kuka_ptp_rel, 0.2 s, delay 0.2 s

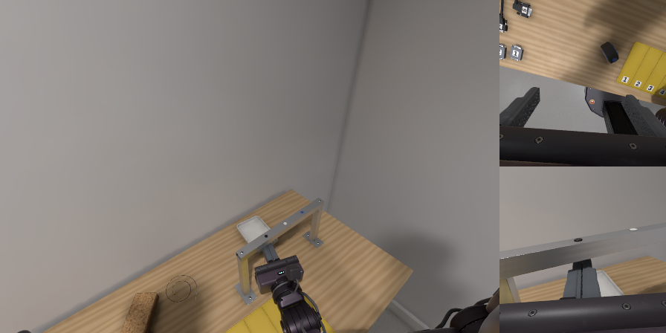R joints -4 -7 -42 79 74 13 7, 507 -121 146, 87 -50 4, -50 -87 -1, 0. L joints -23 130 27 115 -71 31 138, 423 321 344, 0 0 -100, 0 -100 0, 110. Torso joints 811. Base. Camera 245 194 671, 59 -60 -55, -73 -68 -4

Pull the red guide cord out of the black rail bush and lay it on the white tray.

; hold
